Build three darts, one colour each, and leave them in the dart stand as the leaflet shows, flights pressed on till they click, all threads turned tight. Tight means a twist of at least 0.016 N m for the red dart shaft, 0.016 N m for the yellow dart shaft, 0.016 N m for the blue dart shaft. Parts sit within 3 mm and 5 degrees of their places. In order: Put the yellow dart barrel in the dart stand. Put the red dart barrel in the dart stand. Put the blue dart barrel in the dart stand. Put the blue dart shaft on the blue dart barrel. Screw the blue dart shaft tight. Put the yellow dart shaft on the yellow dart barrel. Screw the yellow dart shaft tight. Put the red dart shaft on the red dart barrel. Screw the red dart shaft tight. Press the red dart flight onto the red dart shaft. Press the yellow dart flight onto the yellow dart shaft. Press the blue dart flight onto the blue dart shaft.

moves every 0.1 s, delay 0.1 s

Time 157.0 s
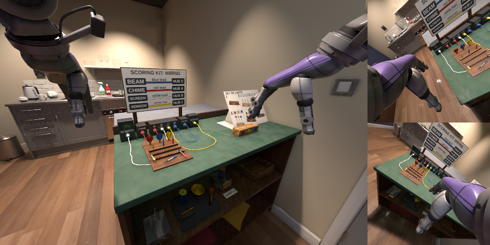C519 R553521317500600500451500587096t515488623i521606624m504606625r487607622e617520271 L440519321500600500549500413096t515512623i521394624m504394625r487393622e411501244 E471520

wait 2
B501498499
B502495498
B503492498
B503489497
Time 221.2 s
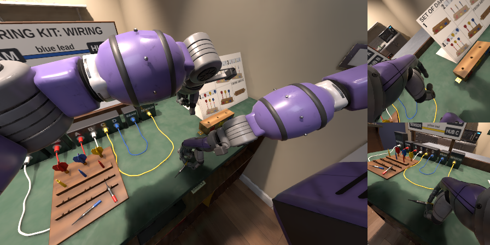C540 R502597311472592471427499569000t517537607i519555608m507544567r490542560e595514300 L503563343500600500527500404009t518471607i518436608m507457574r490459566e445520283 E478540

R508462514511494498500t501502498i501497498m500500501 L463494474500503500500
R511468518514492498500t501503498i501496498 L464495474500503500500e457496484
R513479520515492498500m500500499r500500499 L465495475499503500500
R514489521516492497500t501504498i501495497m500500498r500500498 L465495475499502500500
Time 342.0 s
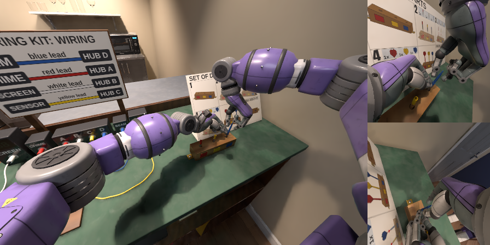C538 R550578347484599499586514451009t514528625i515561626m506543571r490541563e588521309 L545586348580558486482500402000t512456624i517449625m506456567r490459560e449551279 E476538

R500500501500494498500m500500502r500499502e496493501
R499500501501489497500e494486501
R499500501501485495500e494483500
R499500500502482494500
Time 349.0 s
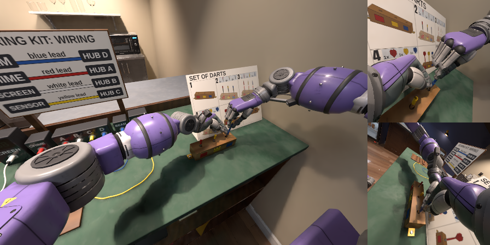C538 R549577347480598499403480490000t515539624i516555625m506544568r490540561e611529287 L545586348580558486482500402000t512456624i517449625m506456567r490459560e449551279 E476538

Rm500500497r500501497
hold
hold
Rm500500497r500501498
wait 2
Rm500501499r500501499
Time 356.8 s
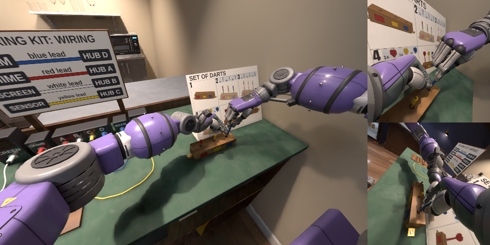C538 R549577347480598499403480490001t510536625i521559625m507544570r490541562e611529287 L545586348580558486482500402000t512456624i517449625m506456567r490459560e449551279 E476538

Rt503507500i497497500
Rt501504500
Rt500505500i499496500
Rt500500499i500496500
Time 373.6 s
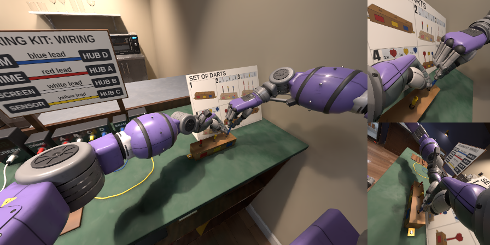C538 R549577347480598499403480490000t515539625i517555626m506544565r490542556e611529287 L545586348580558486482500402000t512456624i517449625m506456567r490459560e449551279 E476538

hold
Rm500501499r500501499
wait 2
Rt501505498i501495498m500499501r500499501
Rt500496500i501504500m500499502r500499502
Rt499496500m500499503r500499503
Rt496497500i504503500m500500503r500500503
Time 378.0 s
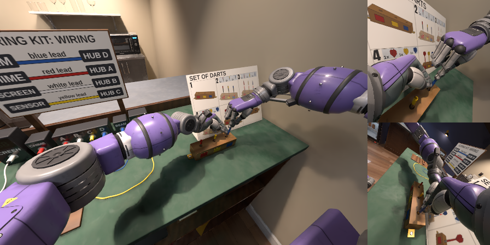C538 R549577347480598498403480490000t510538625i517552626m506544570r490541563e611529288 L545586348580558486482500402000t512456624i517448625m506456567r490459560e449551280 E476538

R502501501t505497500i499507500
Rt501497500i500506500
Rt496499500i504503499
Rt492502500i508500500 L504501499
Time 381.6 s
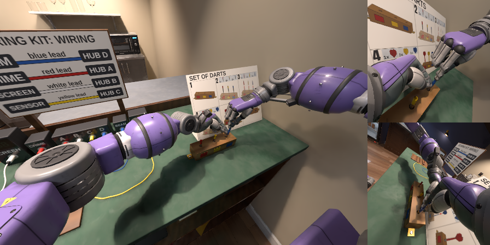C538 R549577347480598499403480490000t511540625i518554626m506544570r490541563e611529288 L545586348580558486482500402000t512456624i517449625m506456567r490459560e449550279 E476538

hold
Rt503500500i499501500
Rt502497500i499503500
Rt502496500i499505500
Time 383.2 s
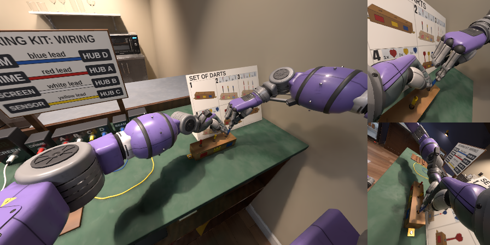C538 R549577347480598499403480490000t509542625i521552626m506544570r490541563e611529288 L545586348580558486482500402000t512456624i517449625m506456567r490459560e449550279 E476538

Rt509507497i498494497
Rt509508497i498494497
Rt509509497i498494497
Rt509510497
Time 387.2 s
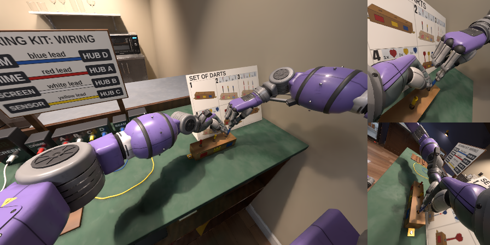C538 R549577347480598499403480490000t510541625i521553626m506544570r490541563e611529288 L545586348580558486482500402000t512456624i517449625m506456567r490459560e449551279 E476538

hold
hold
Rt506507498
Rt504509497i499492497
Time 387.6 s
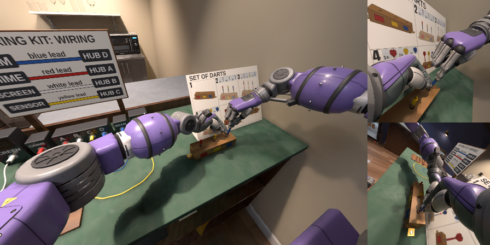C538 R549577347480598499403480490000t511540625i521553626m506544570r490541563e611529288 L545586348580558485482500402000t511456624i517449625m506456567r490459560e449551279 E476538

Rt502506498i500495498
Rt498500499i503500499
Rt496497500i504503500
Rt498497500i502504500
Rt501496500i498505500
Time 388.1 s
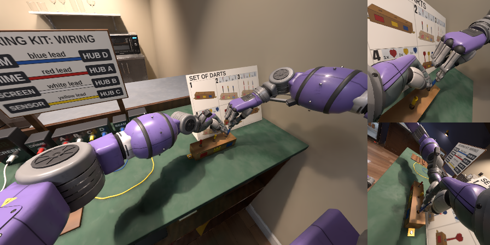C538 R549577347480598499403480490000t508539624i523554625m506544570r490541563e611529288 L545586348580558486482500402000t511456624i517449625m506456567r490459560e449551279 E476538

Rt505496500i495504500
Rt506497500i494503500
Rt499500500i500499500
Rt502499500i498500500m500500503r500499502
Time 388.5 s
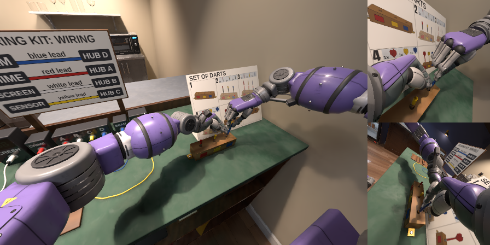C538 R549577347480598499403480490002t512535625i519559626m506544570r490541563e611529288 L545586348580558486482500402000t512456624i517449625m506456567r490459560e449551279 E476538

Rt503499500i497501500m500499504r500499504
Rt504501500i496500500r500499503
Rt502506500i499495500m500500502
hold
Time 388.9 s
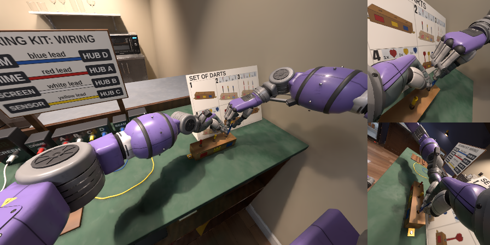C538 R549577347480598499403480490002t514534625i516560626m506543574r490540566e611529288 L545586348580558486482500402000t512456624i517449625m506456567r490459560e449551279 E476538

Rt501506500i501494500
Rt500503499i500497499
Rt501507497i501493497m500500499r500500499
Rt501511496i501490496m500500497r500500497
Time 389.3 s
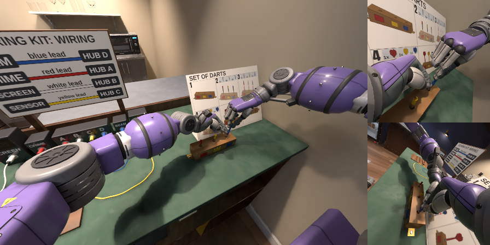C538 R549577347480598499403480490000t515538625i516556626m506544574r490540566e611529288 L545586348580558486482500402000t511456624i517449625m506456567r490459560e449551279 E476538

hold
Rm500500497r500500497
Rm500500497r500500497
Rm500500497
Rm500500497r500500497
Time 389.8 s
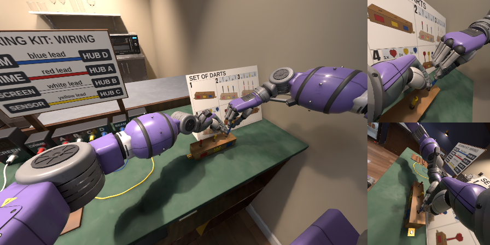C538 R549577347480598499403480490000t515539625i516555626m506544569r490540561e611529287 L545586348580558486482500402000t512456624i517449625m506456567r490459560e449551279 E476538

hold
Rm500500497r500501497
hold
Rm500500497r500501498
hold
Rm500501497r500501499
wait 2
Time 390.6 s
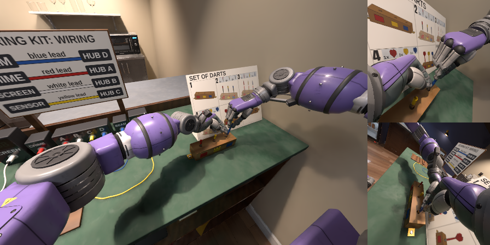C538 R549577347480598499403480490000t515539625i516555626m506545563r490542556e611529287 L545586348580558486482500402000t511456624i517449625m506456567r490459560e449551279 E476538

Rt501508498i501493498m500500501r500500501
Rt500498500i501502500m500499503r500499502
Rt499495500i501505500
Rt497496500i503504500m500500503r500499502
Rt494500500i506501500m500500502r500500502
Rt492504500i507497500m500500502r500500502
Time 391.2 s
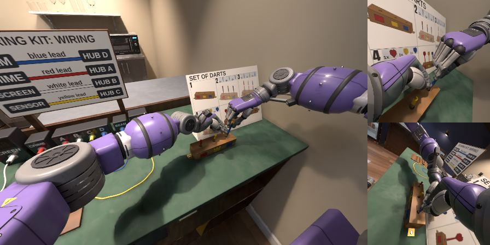C538 R549577347480598499403480490002t513535625i518559626m506544566r490541558e611529288 L545586348580558486482500402000t512456624i517449625m506456567r490459560e449551279 E476538

Rt493505500i506495500m500500502r500500502
Rt498506499i502494499
Rt504507499i497493498r500500501
Rt508509499i495491498m500500501r500500501
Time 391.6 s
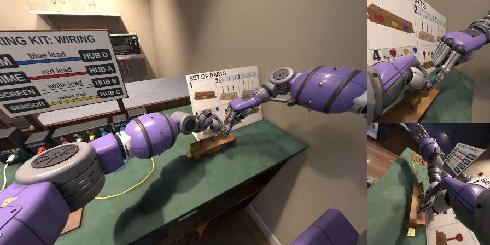C538 R549577347480598499403480490000t505539625i525554626m506544568r490541561e611529288 L545586348580558486482500402000t511456624i517449625m506456567r490459560e449551279 E476538

Rt509505500i496494499
Ri498496499
Rt508505499r500500501
Rt508506498i498495497m500500501
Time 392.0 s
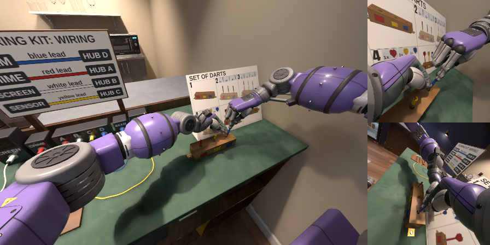C538 R549577347480598499403480490000t509541625i521552626m506544569r490541562e611529288 L545586348580558486482500402000t511456624i517449625m506456567r490459560e449551279 E476538

Rt509507497i498494497
Ri498493497
Rt508508497i498492497
Rt508509497
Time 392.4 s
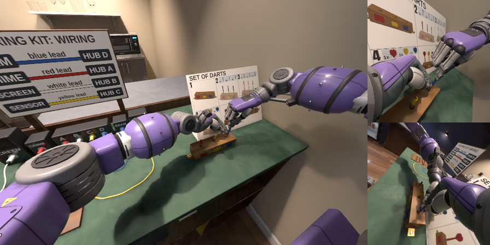C538 R549577347480598499403480490000t510540624i519554626m506544570r490541563e611529288 L545586348580558486482500402000t511456624i517449625m506456567r490459560e449551279 E476538

Ri500491497
Rt505499500i500501500
Rt505496500i499504500
Rt505495500i500505500
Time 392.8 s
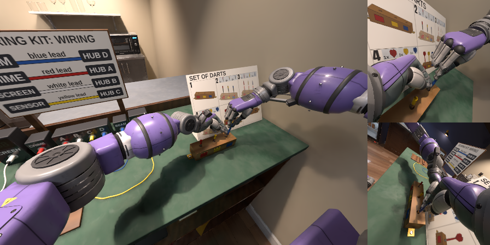C538 R549577347480598499403480490000t511539624i516555626m506544570r490541563e611529288 L545586348580558485482500402000t511456624i517449625m506456567r490459560e449551279 E476538

Rt501496500
Rt495499500i504501500
Rt491502500i507498500
Rt490505500i508496500
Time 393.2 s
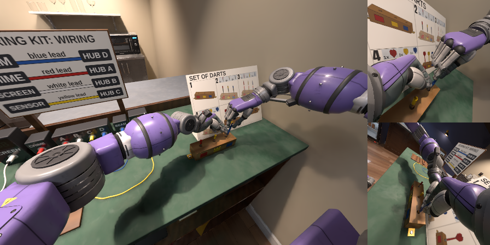C538 R549577347480598498403480490002t514534624i517559626m506544570r490541563e611529288 L545586348580558486482500402000t511456624i517449625m506456567r490459560e449551279 E476538

Rt495506500i505495500
Rt502507500i500493499
Rt507509499i496491498
Rt509509498i496491497
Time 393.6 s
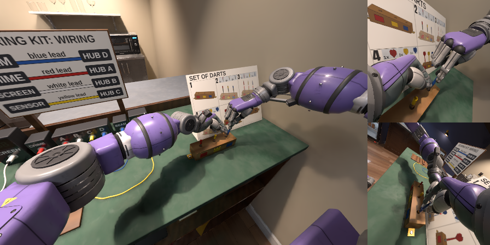C538 R549577347480598499403480490000t506540625i525553626m506544570r490541563e611529288 L545586348580558486482500402000t511456624i517449625m506456567r490459560e449551279 E476538

Rt508505499i497495498
Ri498496498
Rt508505499i498495498
Rt509506498
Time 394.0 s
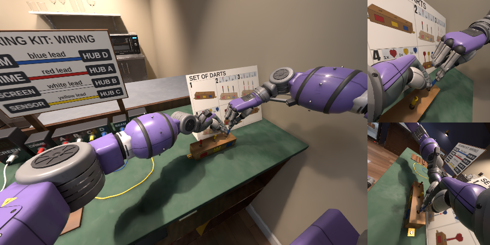C538 R549577347480598499403480490000t509542625i521552626m506544570r490541563e611529288 L545586348580558486482500402000t511456624i517449625m506456567r490459560e449551279 E476538

Rt509507498i498494498
Ri498493497
Rt509508498
Rt510508497 L504502499
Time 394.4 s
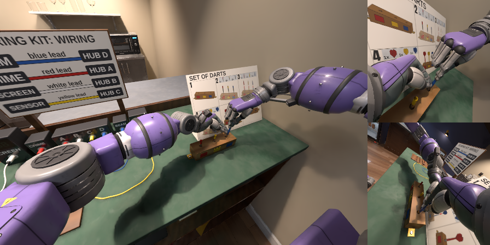C538 R549577347480598498403480490000t508541624i518553626m506544570r490541563e611529288 L545586348580558486482500402000t511456624i517449625m506456567r490459560e449551279 E476538

Ri500492497
Rt507497500i499503500
Rt507494501i499506500
Rt504494501i499505500
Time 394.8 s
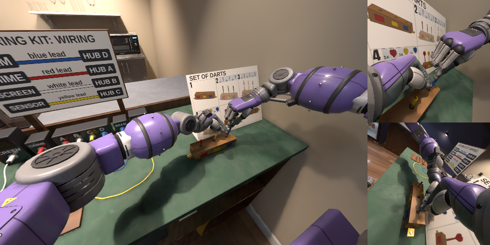C538 R549577348480598499403480490000t512539624i516555626m506544570r490541563e611529288 L545586348580558485482500402000t512456624i517449625m506456567r490459560e449551279 E476538

Rt499497500i502503500
Rt493500500i506500500
Rt490504500i508496500
Rt493506500i507495500
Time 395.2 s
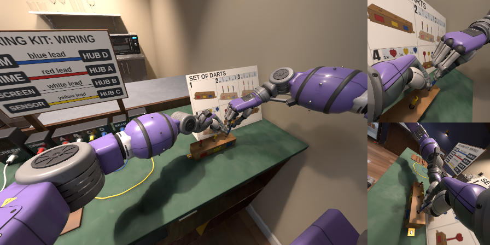C538 R549577347480598499403480490001t511535625i520559626m506544570r490541563e611529288 L545586348580558486482500402000t512456624i517449625m506456567r490459560e449551279 E476538

Rt499507500i502494500
Rt505508499i497492498
Rt508509498i495490497
Rt508505499i496494498
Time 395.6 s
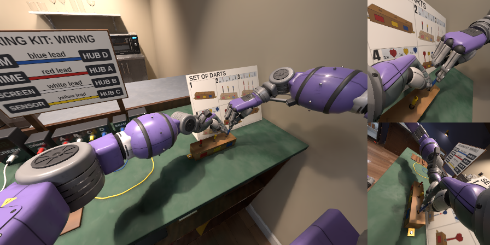C538 R549577347480598499403480490000t508542625i523552625m506544570r490541563e611529288 L545586348580558486482500402000t512456624i517449625m506456567r490459560e449551279 E476538

Ri498495498
Rt508504499i498495498
Rt508505499
Rt509506498i498494497
Ri498493497
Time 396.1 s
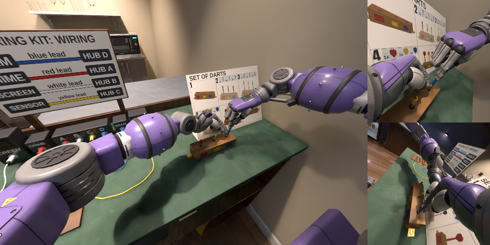C538 R549577347480598498403480490000t509542624i520553626m506544570r490541563e611529288 L545586348580558486482500402000t512456624i517449625m506456567r490459560e449551279 E476538

hold
Rt509507497
Rt508508497
Rt505506498
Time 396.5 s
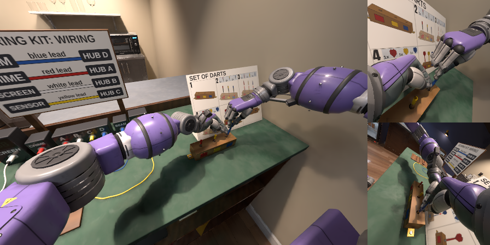C538 R549577348480598499403480490000t511542624i517554625m506544570r490541563e611529288 L545586348580558485482500402000t512456624i517449625m506456567r490459560e449551279 E476538

Rt504500500i500498499
Rt505494501i499504500
Rt505492501i499506500
hold
Rt500497500
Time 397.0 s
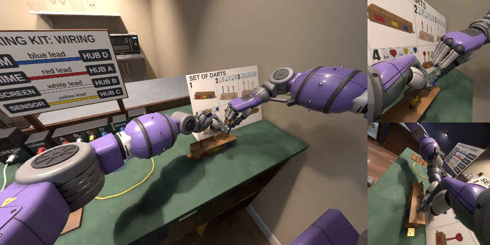C538 R549577348480598499403480490000t515537624i516557625m506544570r490541563e611529288 L545586348580558486482500402000t512456624i517449625m506456567r490459560e449551279 E476538

Rt498499500i500501500
Ri501500500
Rt501500500i500501500m500500501
Rt501500500m500500502r500499503
Rm500500502
R501500500501500500500t499498500i499502500m500500502
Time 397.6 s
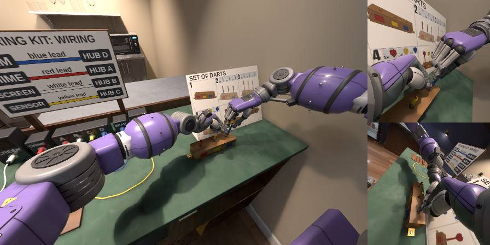C538 R549577347480598499403480490003t515534625i516560625m506544571r490541563e611529288 L545586348580558486482500402000t512456624i517449625m506456567r490459560e449551279 E476538

R501501499506497502500r500500501
R501502498512493503500t500498500m500499501
R501502497515490504500i500501500m500499501
R500501497516490505500
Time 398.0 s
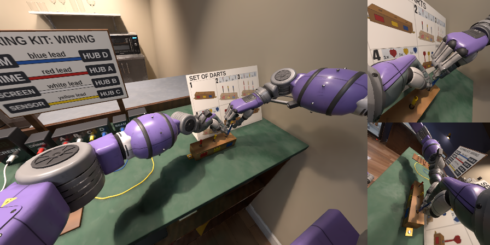C538 R549577347478597506404479484006t515532625i515562625m506544573r490540566e612530286 L545586348580558486482500402000t512456624i517449625m506456567r490459560e449551279 E476538

R501502497515490505500
R502502498515490504500
R502502498515490504500
R502501498515491505500
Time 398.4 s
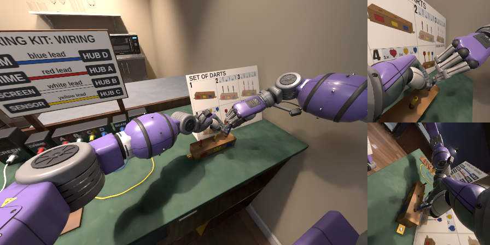C538 R549578347469592524409479465006t515531625i516562625m506544574r490540566e615532281 L545586348580558486482500402000t512456624i517449625m506456567r490459560e449551279 E476538

R502501498515491505500
R502502498516490504500
R502502498516490504500
R502502499515490505500
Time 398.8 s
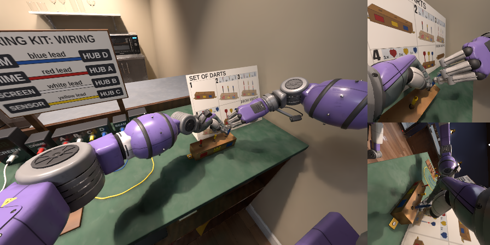C538 R549578346459583539416484448006t515531625i516562625m506544574r490540566e617534277 L545586348580558486482500402000t512456624i517449625m506456567r490459560e449551279 E476538

R503502499515490505500
R502502499515491504500
R502502499510494502500e501505495
R501501500503498501500
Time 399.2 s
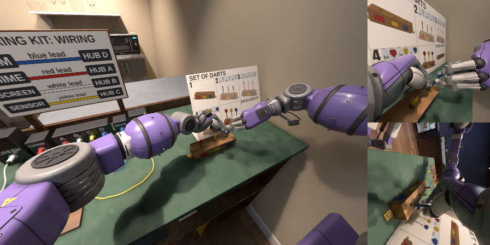C538 R549578346448569550426492434006t515531625i516562625m506544574r490540566e618535274 L545586348580558486482500402000t512456624i517449625m506456567r490459560e449551279 E476538

hold
hold
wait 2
Rt500506500i500496500
hold
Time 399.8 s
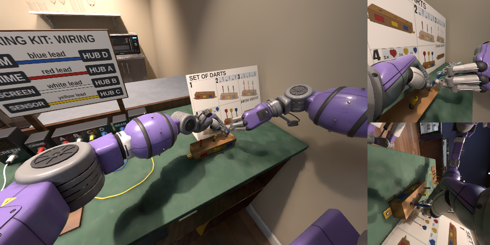C538 R549578346446567551427493432006t515531625i516562625m506544574r490540566e618536274 L545586348580558486482500402000t512456624i517449625m506456567r490459560e449550279 E476538

Rt500506500i501495500
Rt500501499i501495500
Rt500500499i501495500
Ri500495500
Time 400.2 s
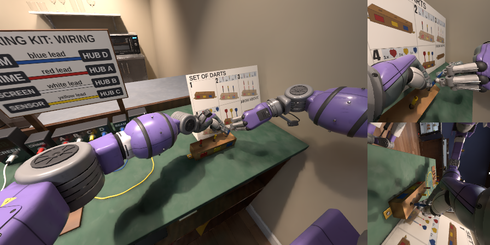C538 R549578346447567551427493432000t515536625i516557626m506544574r490540566e618536274 L545586348580558486482500402000t512456624i517449625m506456567r490459560e449550279 E476538

Rt500502500i500497500
Rt500507498i500496498m500500499r500500499
Rt501511497i502493496m500500497r500500497
Rt501510497
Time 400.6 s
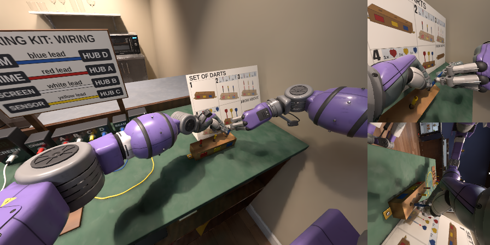C538 R549578346447567551427493432000t515535625i516553626m506544574r490540566e618536274 L545586348580558486482500402000t512456624i517449625m506456567r490459560e449550279 E476538

Ri501492497m500500497r500500497
Rm500500497r500500497
Rm500500497
R501500500m500500497r500500497
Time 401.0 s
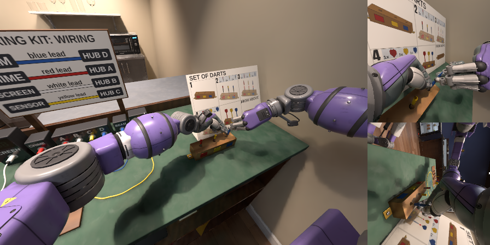C538 R549578346447567551427493432000t515537624i516553625m506544570r490540562e618535274 L545586348580558485482500402000t512456624i517449625m506456567r490459560e449550279 E476538

hold
Rt501515495i502486495m500500497r500501498
Rt502524490i504478489
Rt503528488i505474487m500500497r500501498
R501500500500502500500i505474486m500501498r500501498
R501500500500506500500m500501498
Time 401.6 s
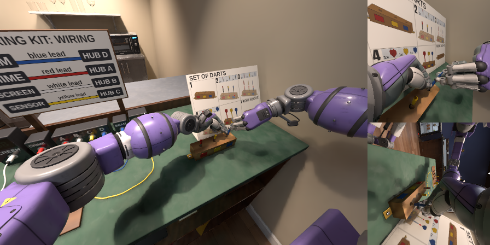C538 R549578346446567551427493432000t515537624i517552625m506544565r490541558e618535274 L545586348580558486482500402000t512456624i517449625m506456567r490459560e449550279 E476538

R500500499499511500500r500501499
R500500499498514500500r500501499
R499500499498515500500
R500501499499516500500e505507482
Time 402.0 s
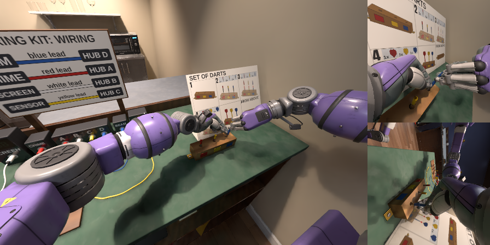C538 R549578346454568557418493443000t515538624i517552625m506545563r490543556e620537269 L545586348580558486482500402000t512456624i517449625m506456567r490459560e449550279 E476538

R500500499499516501500
R500500500499515501500
R500500500498515500500
R500500500498515500500t505528487
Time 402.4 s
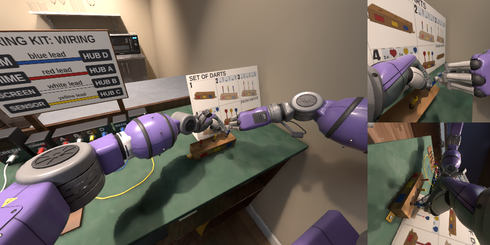C538 R548578346467569564408491463000t514538624i517552625m506545563r490543556e621539263 L545586348580558486482500402000t512456624i517449625m506456567r490459560e449551279 E476538

R500500500499516500500
R500500500499513500500
hold
R501500500500502500500
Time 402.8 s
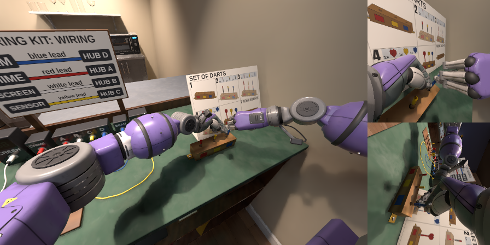C538 R548578346482571568402490484000t514538624i517552625m506545563r490543556e622537260 L545586348580558485482500402000t512456624i517449625m506456567r490459560e449551279 E476538

hold
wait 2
Rt503516494i502486494
Rt500502500i500499500
Rt500499500i500501500
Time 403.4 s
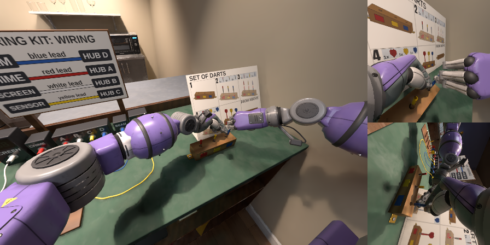C538 R548578346483571568402490485000t514537624i517552625m506545563r490543556e623537259 L545586348580558486482500402000t512456624i517449625m506456567r490459560e449551279 E476538

Rt500499500i500501500
Rt500498499i500501499
Rt500498499i500502499
Rt501496500i500506500m500500502r500499503
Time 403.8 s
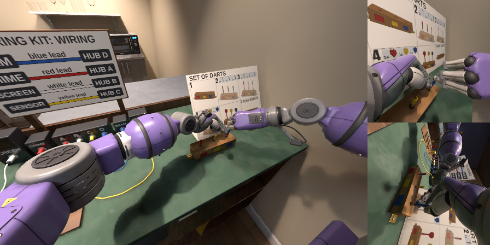C538 R548578346483571568402490485000t514535624i517555625m506545563r490543556e623537259 L545586348580558486482500402000t512456624i517449625m506456567r490459560e449551279 E476538

Rt501498500i499507500m500500504r500498506
Ri499505501m500499504r500498508
Rm500499507r500499506
Ri499500500r500499504
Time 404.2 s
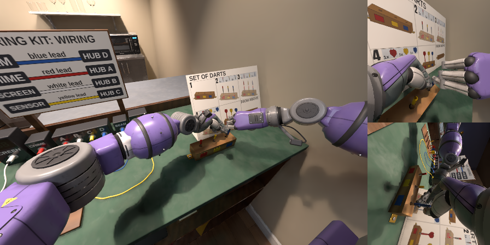C538 R548578346483571568402490485005t514532624i516561625m507544567r490541561e622537259 L545586348580558486482500402000t512456624i517449625m506456567r490459560e449551279 E476538

Rm500501504
R501500501500498500500m500500502
R502501501501493500500m500500502r500500501
R502501501501488500500
